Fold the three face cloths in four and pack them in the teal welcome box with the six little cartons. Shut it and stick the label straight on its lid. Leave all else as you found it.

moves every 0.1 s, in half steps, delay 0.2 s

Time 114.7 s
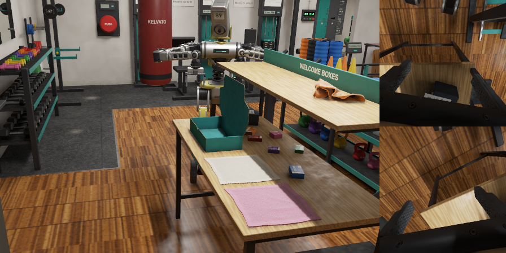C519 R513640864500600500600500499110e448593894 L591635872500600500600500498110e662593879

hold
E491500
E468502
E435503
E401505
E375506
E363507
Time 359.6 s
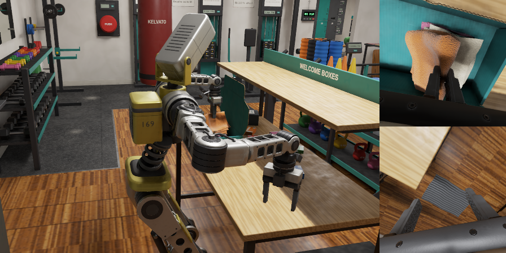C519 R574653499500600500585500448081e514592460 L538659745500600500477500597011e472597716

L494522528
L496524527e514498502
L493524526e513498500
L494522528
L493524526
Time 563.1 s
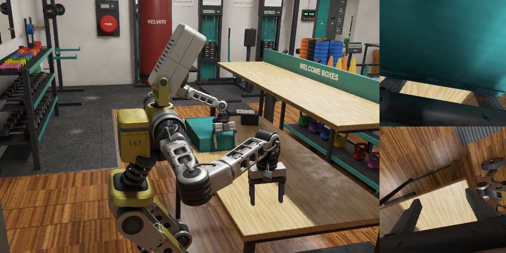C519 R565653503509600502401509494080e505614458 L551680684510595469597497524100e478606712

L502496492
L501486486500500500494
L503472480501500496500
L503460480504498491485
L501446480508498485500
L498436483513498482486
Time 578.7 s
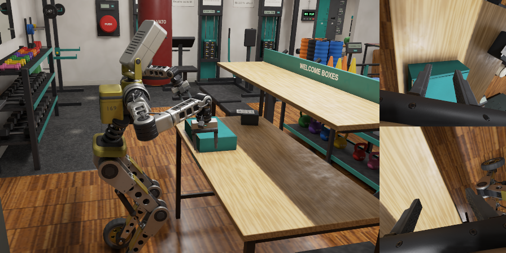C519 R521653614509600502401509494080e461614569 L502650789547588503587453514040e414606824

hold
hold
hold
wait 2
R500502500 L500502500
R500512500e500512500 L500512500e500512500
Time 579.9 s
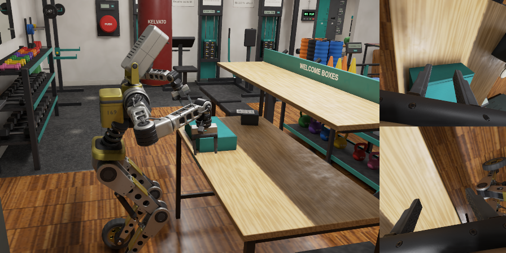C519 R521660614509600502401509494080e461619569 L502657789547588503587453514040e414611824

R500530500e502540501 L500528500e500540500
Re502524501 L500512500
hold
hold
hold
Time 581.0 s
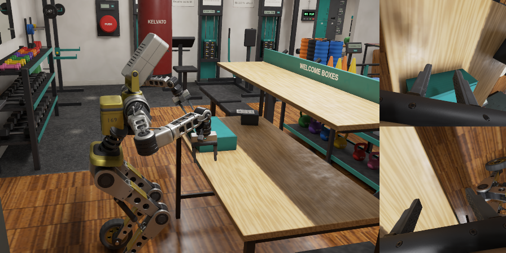C519 R521668614509600502401509494080e461629569 L505664794552585502585448512040e412622824

L561494572503512467500
L563492562503512467500
L563494551503512467500
L564494539502512468500
L565492526502510468497
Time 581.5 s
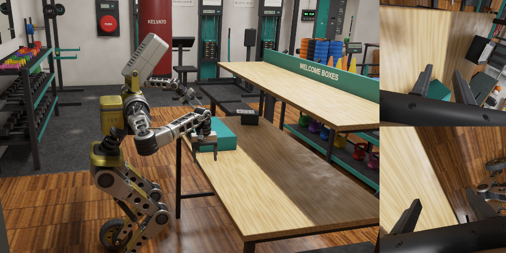C519 R521668614509600502401509494080e461629569 L521663813574568497568427503037e409625824

L566494514503508467500
L564498502502506468500e546496499
L556504499500504474500e546496499
Re499502502 L551506497498500478500e541510499
L545512496499500480497
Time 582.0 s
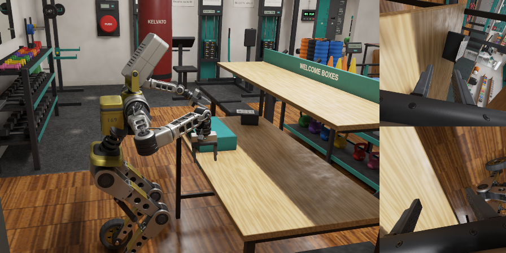C519 R521668614509600502401509494080e461629569 L538662819589544491544410496034e418624824

L541514495499500482500
L538514496498500484500
L535514495498500484500
L534512496500500485500
L540510497500500485500e526574478
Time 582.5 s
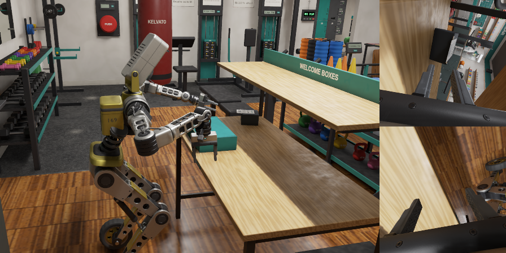C519 R521668614509600502401509494080e461629569 L551665818596526490526403497031e428637823

L549510496499500482500e539586466
L553512496498500484500e546582460
L551512497499498491500e546562460
L549506496500498494500e550544462
L547504495500500494500
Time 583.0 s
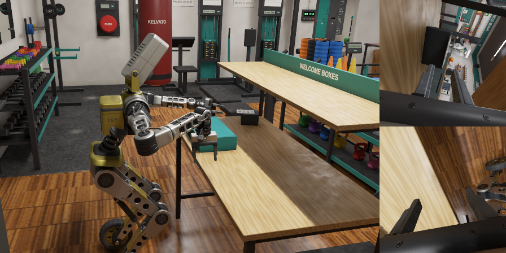C519 R521668614509600502401509494080e461629569 L563668817599513489513401499031e439657814

L540506497500500496500
L527502496
L516498498
hold
hold
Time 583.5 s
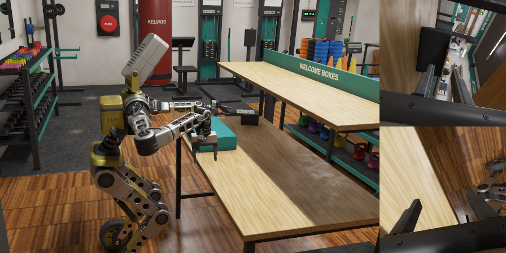C519 R521668614509600502401509494080e461629569 L573670816599509490509400499031e448663807

hold
L506500500501500498497
L513500499499500497496
L520502497
L527500498
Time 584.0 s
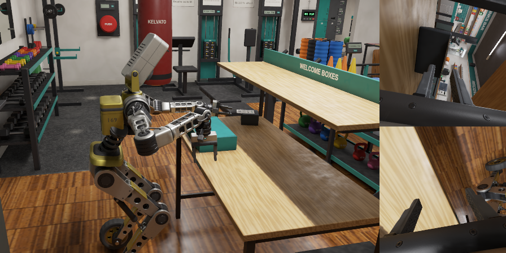C519 R521668614509600502401509494080e461629569 L574669816599509490509400499028e449663806

L529500499
L527500498501500498496
L527500498
L527500498
L522500498
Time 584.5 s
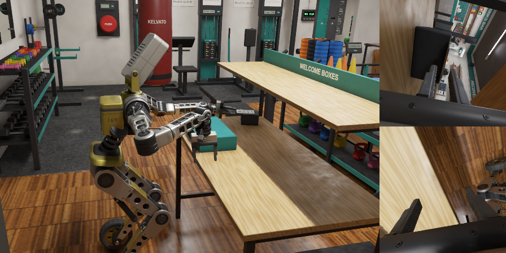C519 R521668614509600502401509494080e461629569 L581669815599508490508400499023e457663801

L514500497
L507500499
hold
hold
hold
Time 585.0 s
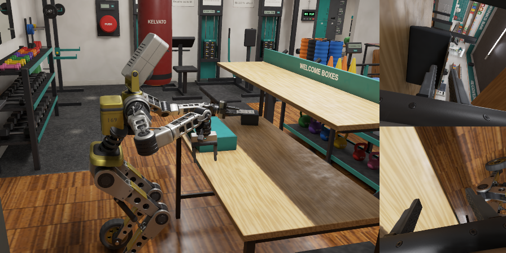C519 R521668614509600502401509494080e461629569 L586669815599507490507400499023e463662797

hold
hold
L499502502
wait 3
L502500501500500500493
L504498500
hold
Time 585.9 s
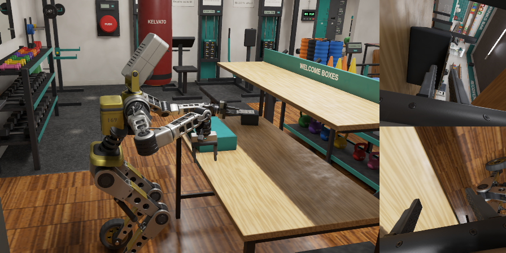C519 R521668614509600502401509494080e461629569 L586670815599507490507400499023e463662797

L500500500500500500494
hold
L500500500500500500497
hold
L500500500500500500497
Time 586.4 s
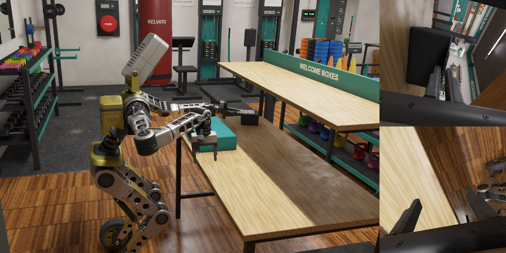C519 R521668614509600502401509494080e461629569 L586669815599507490507400499003e464662796

hold
hold
L496506500
L491506501
L484506502
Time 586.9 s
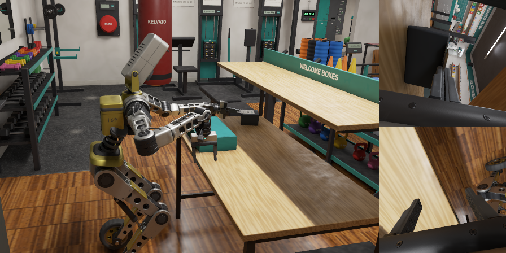C519 R521668614509600502401509494080e461629569 L586669815599507490506400499000e464662796

L477504504
L470504505
L468502504
L475500503
L482498501
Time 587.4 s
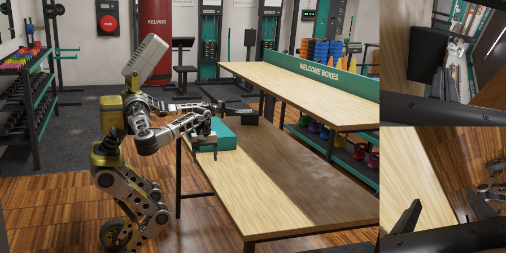C519 R521668614509600502401509494080e461629569 L582669816599507490507400499000e460663799

L482496501
L480496501
L478496502
L482496501
L487496501
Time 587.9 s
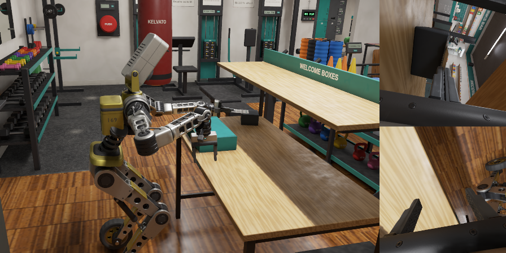C519 R521668614509600502401509494080e461629569 L576668816599507490507400499000e452664804

L491498501
L494498500
hold
hold
hold
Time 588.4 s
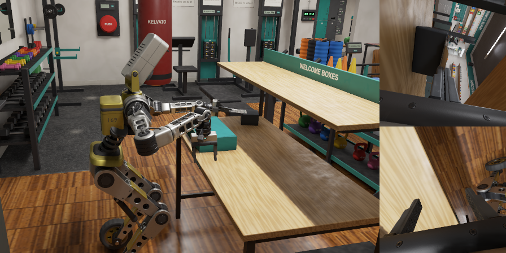C519 R521668614509600502401509494080e461629569 L574668816599507490507400499000e449664806

hold
hold
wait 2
L503498499
Le504510491
Le505520483
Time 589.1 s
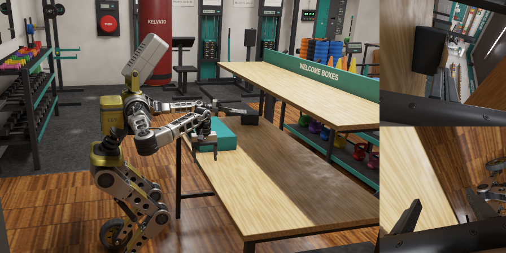C519 R521668614509600502401509494080e461629569 L574668816599507490507400499000e449664806

Le505524478
Le507524477
Le507522477
L488500502
L477496504
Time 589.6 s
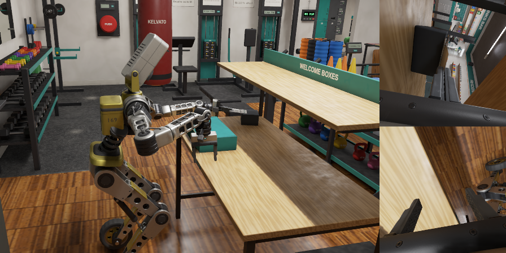C519 R521668614509600502401509494080e461629569 L574667816599507490507400499000e450668802

L463492507500498500500
L457488504499498502500
L453484505
L454480503501498503500
L453478498501496503500
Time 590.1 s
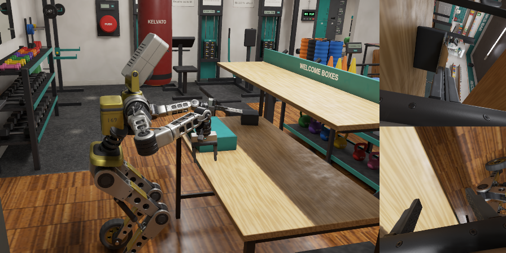C519 R521668614509600502401509494080e461629569 L566665817599508491508400500000e443670805

L452472489499496502500e446478528
L453464479499494504500e450490517
L453458468500494504500e458506503
L451454461500492504500
L453452455499492504500
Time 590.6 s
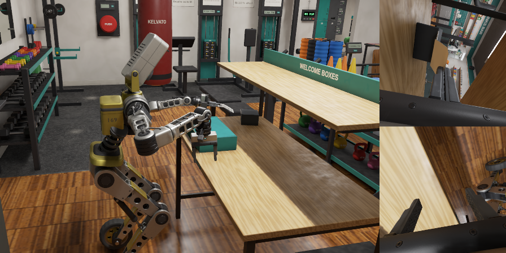C519 R521668614509600502401509494080e461629569 L553658814599511495511401499000e429665812

L456456454499492502500
L460462454501492503500
L463468453500492504500
L464470451499492504500
L466474445499494504500
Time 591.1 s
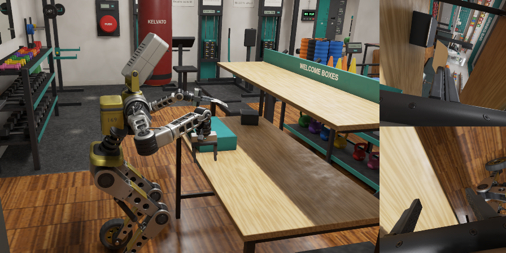C519 R521668614509600502401509494080e461629569 L541647802599514502514401500000e423671808

L467476442500494506500
L469478438500492506500e531516482
L472480437500492504500e539518479
L479486446500494504500
L484490459499496504500
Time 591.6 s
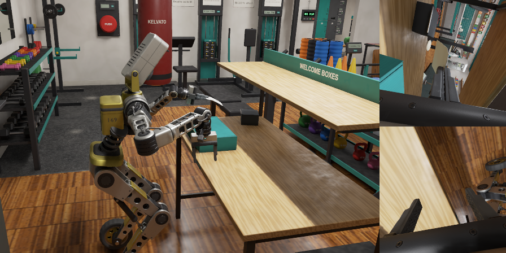C519 R521668614509600502401509494080e461629569 L532640787598519509519402502000e426676804

L492496477499498502500
hold
L501500498
hold
R500500500500500500495 L501500498
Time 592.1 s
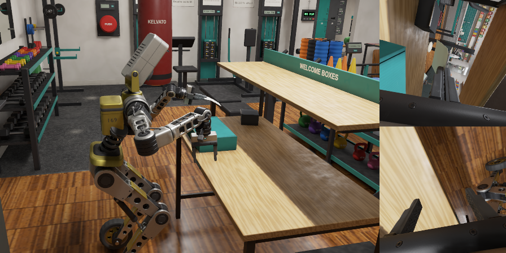C519 R521668614509600502401509494080e461629569 L529638780597521512520402503000e433678801

R509494510500504500500 L507502488
R519486523501508503492 L513502473500498500500
R531478536501514503500 L519502458499496502500
R536472545501518503492 L521504448499496502500
R538472550501520503500 L521506444500496500500
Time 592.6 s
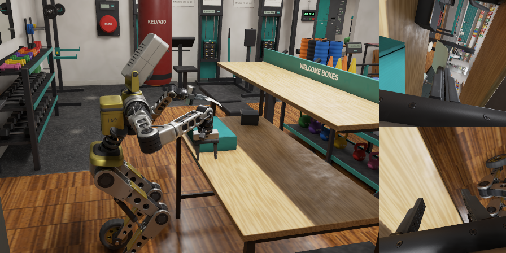C519 R523666617508600502400508498067e464627570 L531638776597521513521402503000e436678800

R540474551501520503492 L519508443500494500500
R538478550501518503500 L512508442499494502500
R536482549501518503493 L507508445499496502500
R536486551501520503500 L502510442500496500500
R537490554501522503494 L498512441501496498500
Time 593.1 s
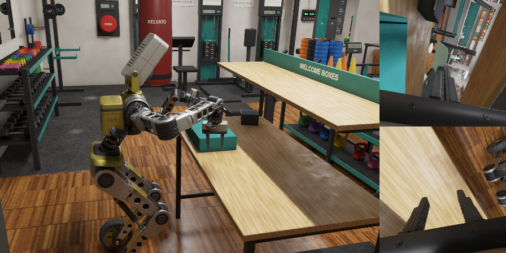C519 R533659630505600501401505516044e480616577 L535640761596522518522402504000e450681789

R537492554501524503500 L495512438
R537492554499524502493 L491514436501498496500
R534492555500524504500 L489518437501498496500
R533494552500524504494e540476551 L487522441501498496500
R526496547499524502500 L485522451501498496500
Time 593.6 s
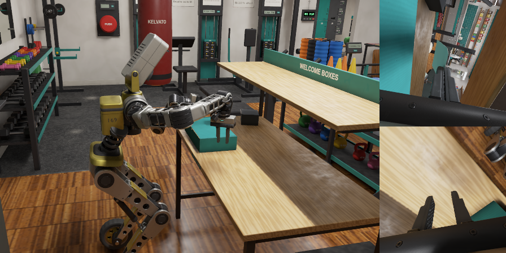C519 R543657645502600500407502536031e494609588 L534643744596520521519402504000e456684777

R520498541499522502500 L484522459499496497500
R514498536501520503500 L482520469
R510500530502516501496 L481522477500500500500
R507500525501514498500 L478524485
R505500519500514500500 L477524488
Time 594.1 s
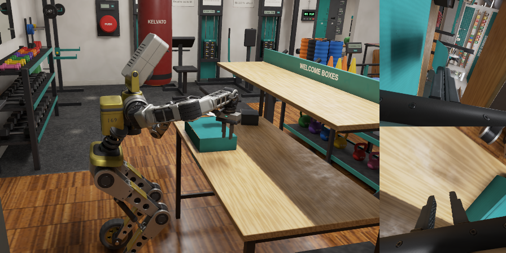C519 R549656656499600500416499555021e503604600 L530649733596518523517402505000e455688769

R503500514500512500500 L480520492
R503500510500508500500 L484514498
L489508500
hold
hold
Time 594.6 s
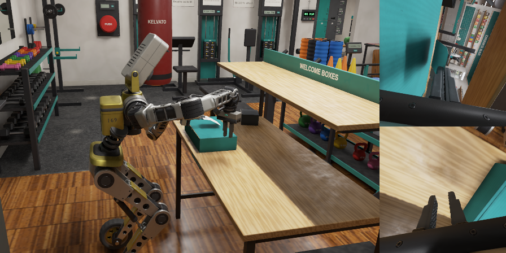C519 R550656660500600500422500563021e505604604 L524654731596518523517402504000e450691769

L503504499
L504510500
L504514500
L503514499
L503514499
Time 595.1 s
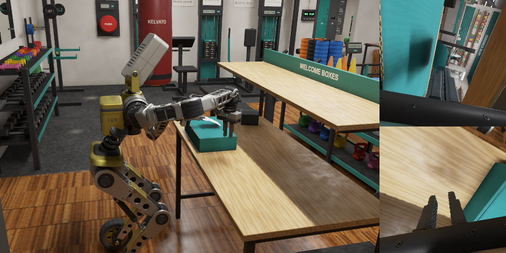C519 R550656660500600500422500563021e505604604 L525656731596518523517402504000e448691769

L500514500
L496512499
L494512498
L492514499
L492514499
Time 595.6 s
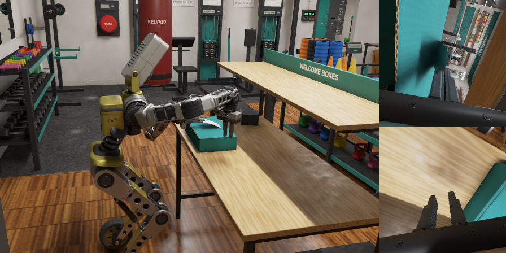C519 R550656660500600500422500563021e505604604 L525659731596518523517402504000e446692770

L492512499
L494514498
L496516499499500502500
L496514500
L496512500
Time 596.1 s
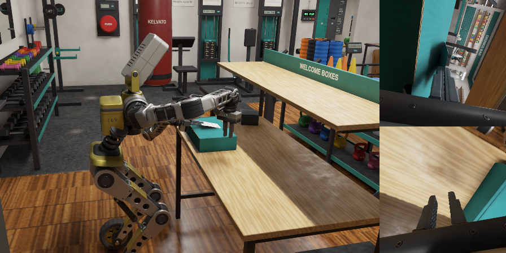C519 R550656660500600500422500563021e505604604 L523663730596518523517402504000e443693771

L498508499
hold
hold
hold
R500500522500508500497
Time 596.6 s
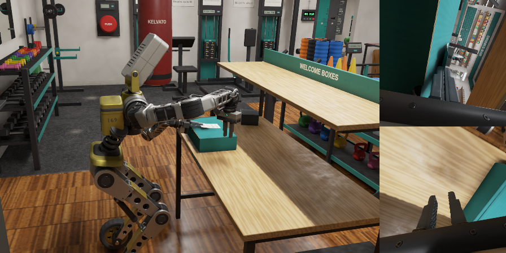C519 R550656660500600500422500563021e505604604 L522665730596519523518402505000e441693772

R498502547500514500500
R498504568500520500500e522488548
R496506578500524500500e524484559
R497506583500528500500e523486565
R496506585500528500500
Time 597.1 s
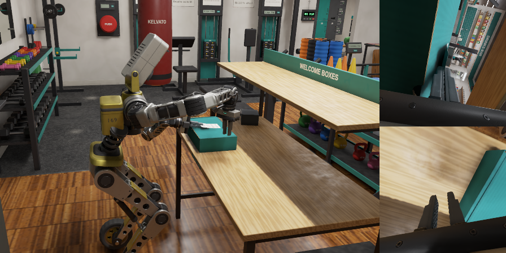C519 R550656671500600500430500571018e508602610 L522665730596519523518402505000e441693772

R495506582500526500500
R494506579501526498497
R492506579501524498497
R492506579502522501500e507496568
R491508582502518501500
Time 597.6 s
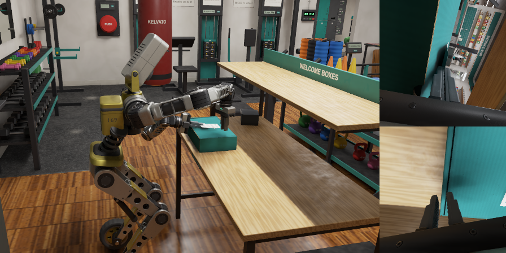C519 R548658693500600499450501586015e514600628 L522665730596519523518402505000e441693772

R489508582500516500500
R484508582500514500500
R483508579500514500500
R485510576501516498500e491504570
R485512569501516498500
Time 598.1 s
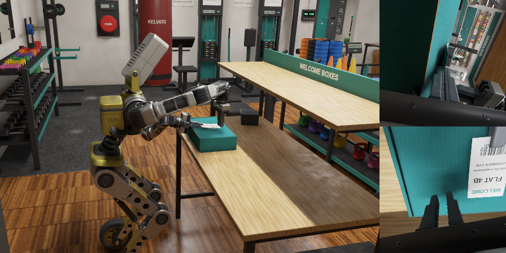C519 R545660715499600500464500593015e515601648 L522665730596519523518402505000e441693772

R488510558500514500500
R489512549502512501500
R490514541
R493516534
R495516522
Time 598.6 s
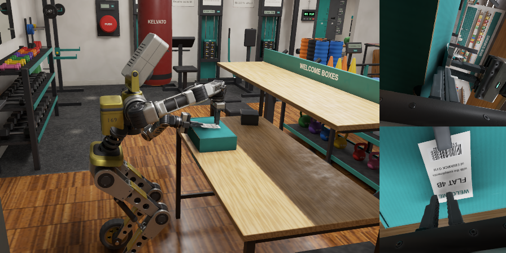C519 R542663731500600500476500597015e512604664 L522665730596519523518402505000e441693772

R498516510
R501516503
R500514500
R500510500
R500506500500502500500
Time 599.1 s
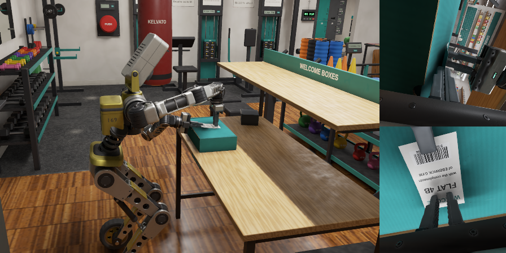C519 R541667735500600500476500597015e512607669 L522665730596519523518402505000e441693772

hold
hold
R500506500 L500498500499500502510
L500496500499500502513
L500494500500500500500
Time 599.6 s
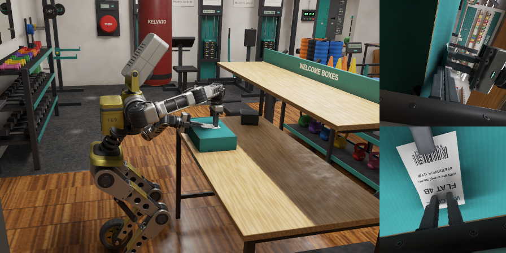C519 R541668735500600500477500597016e512608669 L522665730596519523518402504000e441693772

R500508500 L500496500
hold
hold
hold
L496500500
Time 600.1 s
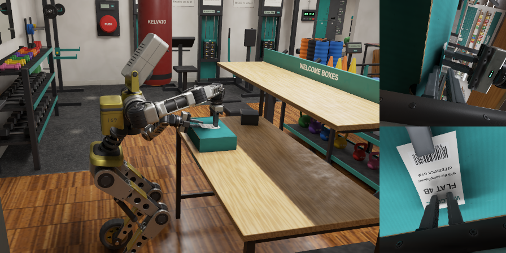C519 R541668735500600500477500597016e512608669 L522664730596519523518402504013e442693771

L490500498
L484502496
L483502495
L480502496
L480500496
